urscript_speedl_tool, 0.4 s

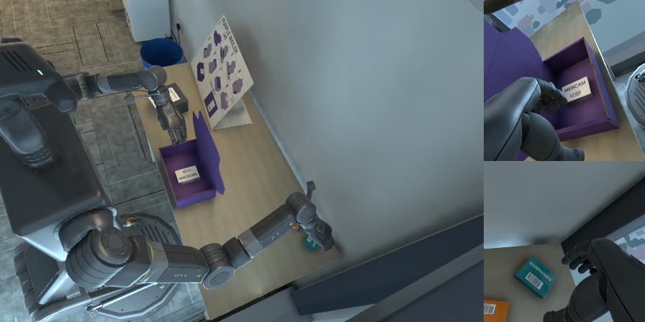R 394 993 299, 0 100 -2, 93 -1 -36, 74, tips 15 2 125, 21 91 126, 4 91 125, -13 92 121, -27 93 108. L -138 947 645, 0 100 0, -60 0 80, 67, tips 15 -6 124, 21 -88 125, 4 -88 126, -12 -89 122, -27 -89 109. Base. Camera 1862, 12 86 50, 99 -14 0

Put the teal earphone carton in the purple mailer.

speedl(in_tool([0.033, 0.041, 0.022, 0.03, 0.03, 0.29]), a=5) # right
rq_move(61) # right
set_thumb([0.000, 0.000, 0.000]) # right
set_index([0.000, 0.000, 0.000]) # right
set_middle([0.000, 0.000, 0.000]) # right
set_ring([0.000, 0.000, 0.000]) # right
set_little([0.000, 0.000, 0.000]) # right
speedl(in_tool([-0.001, 0.001, 0.000, 0.00, 0.00, 0.00]), a=5) # left
rq_move(78) # left
set_thumb([0.000, 0.000, 0.000]) # left
set_index([0.000, 0.000, 0.000]) # left
set_middle([0.000, 0.000, 0.000]) # left
set_ring([0.000, 0.000, 0.000]) # left
set_little([0.000, 0.000, 0.000]) # left
set_base([0.000, 0.000, 0.000])
